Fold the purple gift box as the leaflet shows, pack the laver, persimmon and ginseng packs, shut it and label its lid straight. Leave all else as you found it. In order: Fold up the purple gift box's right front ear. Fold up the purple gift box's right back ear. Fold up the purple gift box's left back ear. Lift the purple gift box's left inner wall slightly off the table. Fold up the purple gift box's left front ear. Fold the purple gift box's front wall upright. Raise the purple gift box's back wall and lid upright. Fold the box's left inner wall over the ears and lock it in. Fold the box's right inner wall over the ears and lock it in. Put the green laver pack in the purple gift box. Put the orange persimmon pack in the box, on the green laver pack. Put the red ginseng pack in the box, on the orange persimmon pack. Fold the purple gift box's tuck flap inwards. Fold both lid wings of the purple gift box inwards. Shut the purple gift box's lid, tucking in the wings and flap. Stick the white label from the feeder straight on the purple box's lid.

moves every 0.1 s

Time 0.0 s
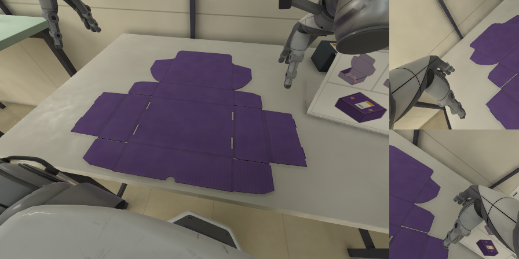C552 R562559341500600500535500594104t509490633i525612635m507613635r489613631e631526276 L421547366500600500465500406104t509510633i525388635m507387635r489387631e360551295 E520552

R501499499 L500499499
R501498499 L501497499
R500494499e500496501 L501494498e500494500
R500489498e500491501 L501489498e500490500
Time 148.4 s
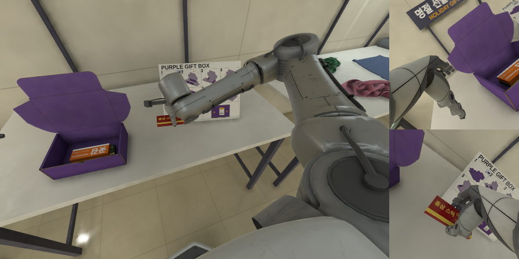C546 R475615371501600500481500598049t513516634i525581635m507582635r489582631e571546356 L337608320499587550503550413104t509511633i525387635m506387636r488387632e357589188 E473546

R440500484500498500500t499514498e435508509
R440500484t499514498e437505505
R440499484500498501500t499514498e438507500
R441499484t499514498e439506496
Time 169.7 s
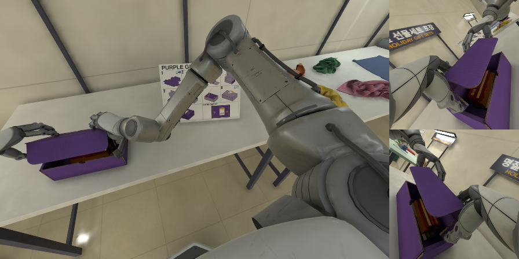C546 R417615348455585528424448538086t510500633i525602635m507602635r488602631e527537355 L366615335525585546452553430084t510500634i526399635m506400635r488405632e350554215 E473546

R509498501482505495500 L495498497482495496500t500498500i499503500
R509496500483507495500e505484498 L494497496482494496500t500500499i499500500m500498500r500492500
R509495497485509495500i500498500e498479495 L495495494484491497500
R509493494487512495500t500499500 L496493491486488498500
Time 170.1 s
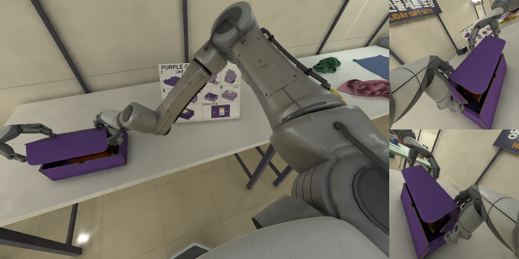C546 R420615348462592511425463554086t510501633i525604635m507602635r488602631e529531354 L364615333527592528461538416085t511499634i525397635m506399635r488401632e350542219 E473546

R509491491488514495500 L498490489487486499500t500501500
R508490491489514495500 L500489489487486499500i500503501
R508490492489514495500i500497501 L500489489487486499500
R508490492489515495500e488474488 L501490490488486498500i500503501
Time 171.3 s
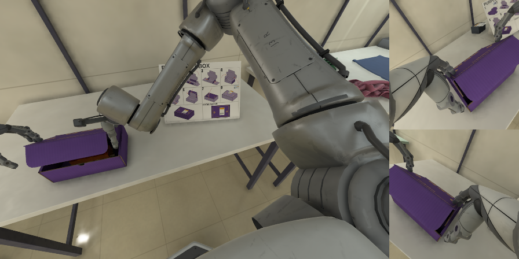C546 R425608341476597492450495586086t510500633i524601636m507602635r488602631e521512346 L363608324524597505500505400085t510500634i525400635m506398635r488397632e357518221 E473546

R474500486500502493500 L532500501496498506500i500499500e509483517
R476502490502497495500 L526502503499502506500
R483504497504491498500 L519505506502508504500
R489507502506486501500 L512507509505514502500
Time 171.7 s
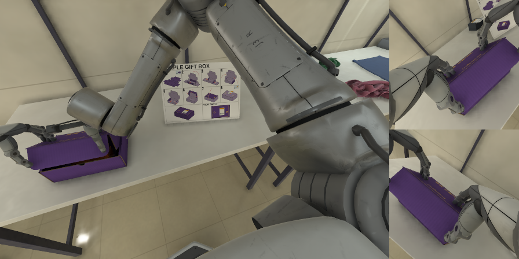C546 R415610337484599493447497585086t510500633i524601636m507602635r488602631e509511340 L373610326517599503497504400086t510500634i524398635m506398635r488397632e359514226 E473546

R493508504508484502500i501500499 L507507509507517502500
R494508505509483502500e503517509 L504508508508517503500
R494508504509484502500t500501501e502517508 L505508506510516503500
R495508503511485503500t500502501e501518508 L505508505511515504500
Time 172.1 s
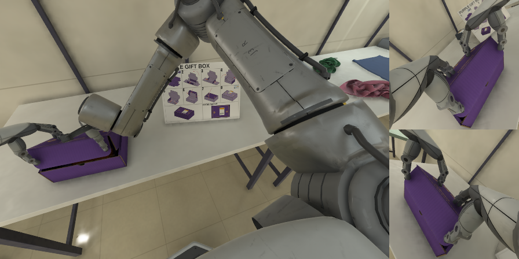C546 R412613339483598502429486568088t510498633i525602635m507602635r488602631e509516343 L375613330514598511473514405087t510501633i524398635m506398635r488397632e354528224 E473546

R497508501512486503500 L504508503512514504500i501501501
R498509501512488502500t501504500 L504508502512513505500t500498501
R499511500511491502500t501504500 L504511500511509504500
R501513497510496503500t501504500i501500501 L503513498510504503500i501502500
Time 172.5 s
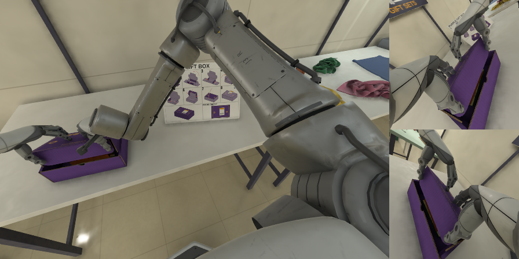C546 R410617340478596516418473551088t510498633i525602635m507602635r488602631e509523345 L377617331511596524456527415087t510501634i524397636m506398635r488397632e351542219 E473546

R503511494506502501500t501505501 L502511494506499502500t500497500
R504506491500507498500 L502507490499493502500
R506502489494511496500e485491489 L502503487494489501500i501502500
R508500487491513495500e486485487 L503499486490487501500t500498500
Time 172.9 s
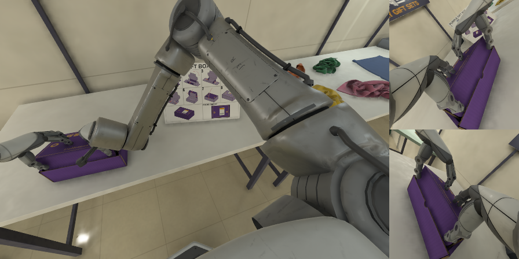C546 R411621337481596519423474558085t511502634i526604635m507602635r488602631e505525343 L377621328507596526462527411086t510499634i525396635m506398635r488397632e350542215 E473546

R509501485490514495500t500501500i500496500 L502501484489486500500i501505501
R509506483490515497500t500498500 L502505482489485498500t500501500
R509512483492513498500i499497500 L502511481491487497500
R507516486495510499500i499498500 L502516484494490497500i499503500
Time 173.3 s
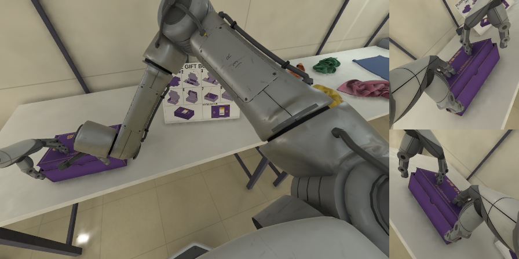C546 R414622331488599509434485574084t511502634i526601635m507603635r488602631e500523340 L377622321505599514480515403084t511499634i526399636m506398635r488397632e353528219 E473546

R506516490497506499500i499499500 L502517488497494499500t500501500
R504514493i500501500m500498500 L502514493i499499500
R502509496 L502508496i499498500
Re496503498 L502503499i500498500
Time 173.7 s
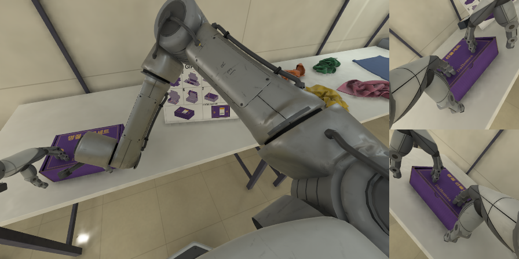C546 R416629327489599506440488579085t510501634i525601635m507603635r488602631e498527340 L378628317506599511488512401085t510500634i525400636m506397635r488397632e352531218 E473546

R501502499499500500500
R501502500499500500500m500496501 Lm501503501
hold
Lm501504501
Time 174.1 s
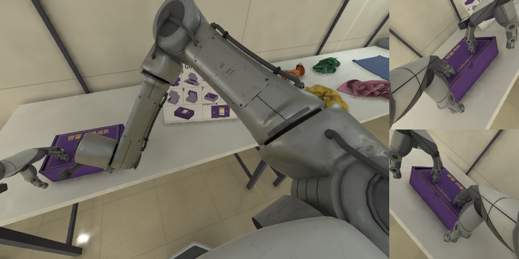C546 R416629328489599507440487579086t510501634i525601635m506604635r488602631e497527340 L377629317505599512488513402086t510500634i525399636m506397635r488397632e352531218 E473546

R502491498t500501500i500497500m500495501r500497500 L502492497t500497500i500502500m501505501r500503500
R504473494t501505500i500493500m500492501r500493500e505475495 L503474494t501494500i500505500m500508501r500506500
R510461497499498499500t501508500i500490500m500491500r500491500 L498461490501500500500t501491500i500508500m500509500r500509500
R520462505500494499500t502509500i500489500m500490500r500490500 L490462483505498500500t502490500i500510500m500510500r500510500
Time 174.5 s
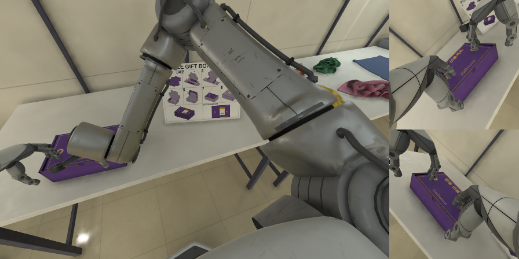C546 R419618326490599506438489578070t511507634i525592635m506594635r488594631e501519339 L377618313506599513488514402070t512492634i525406636m507406636r488405632e354523214 E473546

R524474512500491499500t502509500i500490500m500490500r500490500 L483474483507498500500t502490500i500510500m500510500r500510500
R521487515500491499500t502509500i500490500m500489500r500489500 L481487487507498500500t502490500i500510500m500510500r500511500
R518495516499493498500t502509500i500490500m500489500r500489500e525494509 L481495490507499500500t502490500i500510499m500511499r500511500
R517497515499494498500t502510500i500489500m500489500r500489500e522495507 L482497490507499500500t502491500i500511499m500511499r500511500
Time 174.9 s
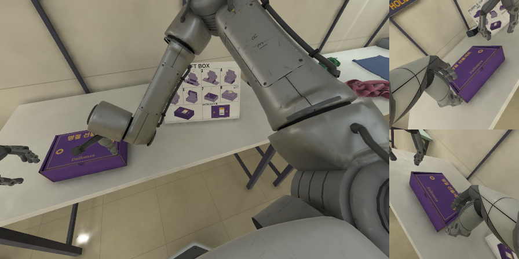C546 R427613333491599504429490570045t513518634i525579635m506580636r489580632e514513343 L368613309505597524491524403044t514480634i525419635m507420635r488419632e353528197 E473546

R517496513500493499500t502510500i500489500m500490500r500489500e524496508 L483496488507498500500t501491500i500506500m500505500r500505500
R519496512500493499500t502510500i500489500m500490500r500490500e524498508 L484495488507498501500t500498500i500504500m500504500r500505500
R519496513500494499500t502510500i500495500m500494500r500495500e524498507 L485496489506498501500t500497500i500503500
R517497513500494499500t501506500i500499500m500498500r500496500e521498505 L485497491506498500500i500502500m500501500
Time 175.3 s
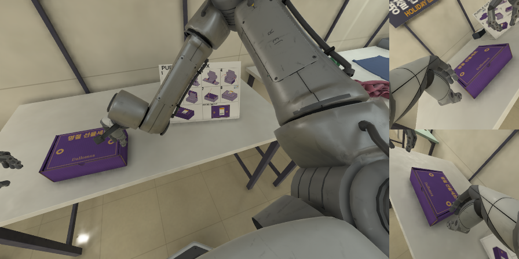C546 R434611338492600504423491564024t515529634i525568636m506570636r489569632e525511347 L362612305504595532493532406034t514475634i525425635m507425635r488425632e354538185 E473546

R515497512500494499500t500507498i499494499m500496499 L485497491506498500500t501488498i499506499m500503499
R515497512499494499500t500499500i500499500m500499500r500499500 L484497490506499500500t500499500i500501500m500501500
R516496512499494499500t500501501m500498500r500499500 L485497490507499500500i500499500
R517496512500494499500t500508498i500496498m500498499 L486497491507498500500
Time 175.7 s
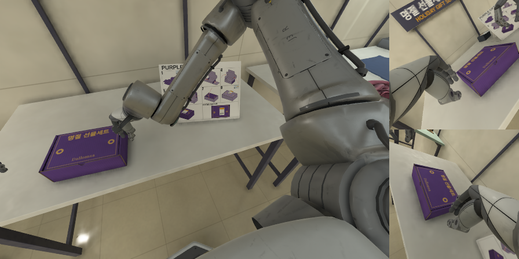C546 R441610343493600502417493555018t516533634i525567635m506567635r489567632e534510348 L354610301503591541495541409029t515472634i525427635m507426635r488426632e355548176 E473546

R519496514500493499500t500500501i500501500m500499500 L483497489507498501500
R525495519500491499500t500499500i500501500e528495500 L476496485510497501500
R529494523500489499500e532492498 L471495482512497500500
R533493526500488498500 L466495479513496500500
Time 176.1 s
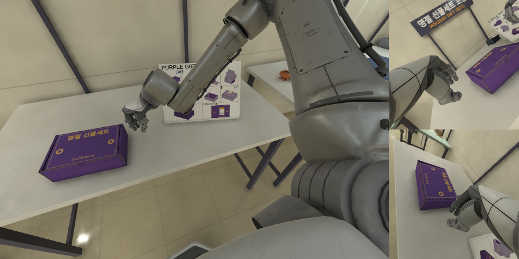C546 R451608352495600502410494542016t516534634i525566635m506567635r489567632e547508348 L342608295501584554498554416030t515473634i525426635m507426635r488426632e359562165 E473546

R540492531499485497500 L459494476516496501500
R542492533499484497500 L457494474517496501500
R532494525500488498500 L468496480513496501500
R520496515500492498500 L481498489508497500500
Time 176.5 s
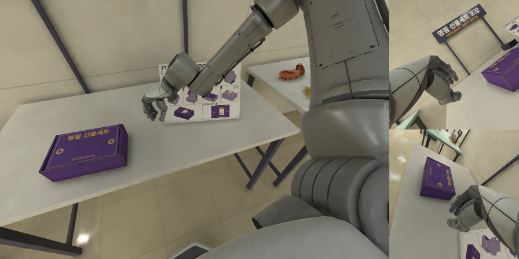C546 R466605364497600501403497524016t516534634i525566635m506567635r489567632e560503345 L326606287497572570502570428030t515473634i525426635m507426635r488426632e366581158 E473546

R514497511500495498500 L487499493505498500500
R513498510500495499500 L487498493505499500500
R514497510500495499500 L488497492506499500500
R512495510499495500500e503499499 L488496492506498501500
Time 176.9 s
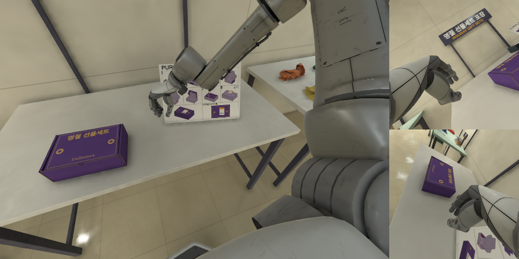C546 R471604368499600500401499516016t516534634i525566635m506567635r489567632e561500343 L320605284496566575503575434030t515473634i525426635m507426635r488426632e368587157 E473546

R512495509500495500500e509507503 L486497491506498501500
R511499507500497499500e508509504 L474496485510498501500
R507501503e502505503 L462494478514496501500
R502500500e498502502 L470496482511497500500
